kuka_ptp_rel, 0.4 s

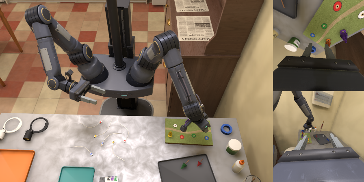R joints -2 15 -1 125 88 62 21, 404 -7 1110, 25 97 -5, 93 -23 29, 77. L joints -5 33 -45 98 -26 44 114, 388 510 890, -15 39 -91, -81 -58 -12, 43. Torso joints 487. Camera 1019 265 1962, -61 -9 -79, -12 99 -3

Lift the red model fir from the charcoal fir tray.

R: PTP_REL {A1 -4.03, A2 7.62, A3 3.09, A4 -4.25, A5 0.79, A6 -2.76, A7 -15.54}
R: GRIP(59.2)
L: PTP_REL {A1 8.47, A2 -1.41, A3 8.78, A4 -3.52, A5 10.06, A6 -9.14, A7 -5.84}
L: GRIP(22.4)
